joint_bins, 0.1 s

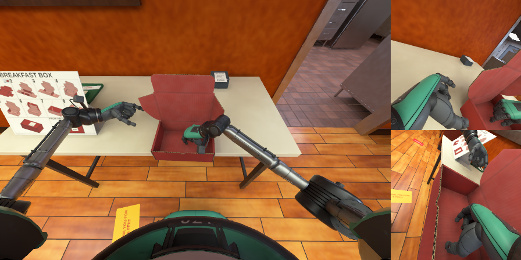R joints 31 25 -50 101 43 -62 -12, 430 16 817, 1 0 -100, 48 88 0, 34, tips 15 12 124, 15 78 125, 6 43 74, -10 41 66, -21 39 59. L joints 21 45 -12 75 113 -62 -7, 522 263 921, -12 -89 -45, -99 14 0, 54, tips 15 1 124, 15 -94 125, 6 -44 74, -10 -41 66, -21 -39 60. Torso joints 299. Base. Head 0 48. Camera 107 0 1348, 62 0 -79, 0 -100 0

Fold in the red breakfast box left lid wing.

128 128 128 128 128 129 128 85 128 128 128 128 128 128 128 128 128 128 128 128 128 128 128 128 128 128 128 128 128 128 144 128 128 128 128 128 128 128 128 128 128 128 128 128 128 128 128 128 128 128 128 128
